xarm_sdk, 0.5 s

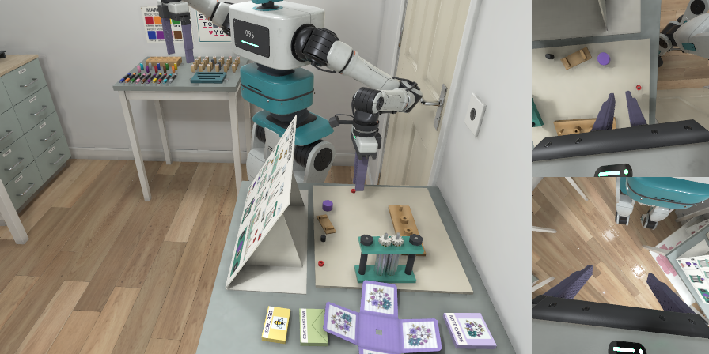R 354 -117 1167, 0 0 -100, 0 100 0, 128. L 136 508 877, 1 1 -100, -62 -79 -1, 26. Base. Camera 925 1124 1539, -49 -68 -55, -80 61 -3
right.set_servo_cartesian([354.3, -116.9, 1166.7, 179.9, 0.0, -180.0])
right.set_gripper_position(850)
left.set_servo_cartesian([136.4, 508.0, 876.9, -179.4, -0.1, -38.2])
left.set_gripper_position(170)
base.move(0.0, 0.0, 0.0)

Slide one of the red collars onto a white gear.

right.set_servo_cartesian([354.2, -116.9, 1166.7, 179.9, 0.0, -180.0])
left.set_servo_cartesian([104.9, 466.5, 843.0, -180.0, -0.3, -38.3])
base.move(0.1, 0.0, 0.0)
